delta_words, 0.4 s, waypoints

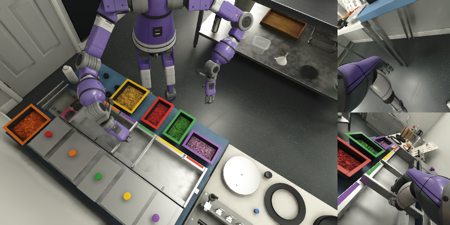R -189 947 336, -3 100 1, 84 3 -54, 3, tips 16 38 123, 23 56 124, 6 56 124, -10 43 56. L 282 1144 715, -5 97 24, -18 -25 95, 96, tips 15 12 123, 21 -106 124, 4 -106 125, -13 -107 122. Base. Camera 1894, 3 89 45, 100 -3 0

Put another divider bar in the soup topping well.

R right 4 down 6 away 2 tipaway 0 close 3t502518493i498492497m499492496r500500500 L right 0 B500500500
